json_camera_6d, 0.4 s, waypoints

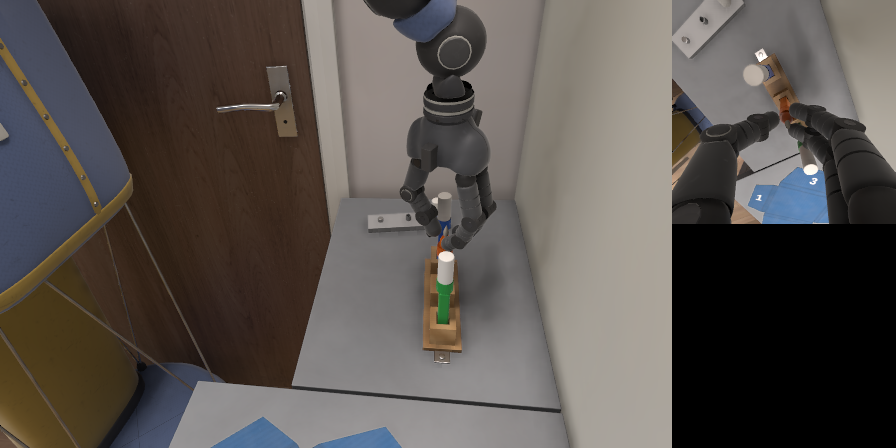R 156 7 699, 11 79 60, 75 33 -57, 11, tips 0 -17 176, 15 16 178, -15 17 179. Camera 590, -9 -79 -60
{"arm": {"position": [0.156, 0.007, 0.699], "rotation": [0.655, -0.508, 0.559, 0.748, 0.333, -0.575], "gripper": 0.011, "thumb": [0.000, -0.017, 0.176], "index": [0.015, 0.016, 0.178], "middle": [-0.015, 0.017, 0.179]}}

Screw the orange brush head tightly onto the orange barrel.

{"arm": {"position": [0.155, 0.012, 0.703], "rotation": [0.487, -0.569, 0.663, 0.867, 0.222, -0.446], "gripper": 0.011, "thumb": [0.000, -0.018, 0.176], "index": [0.015, 0.015, 0.178], "middle": [-0.015, 0.017, 0.179]}}
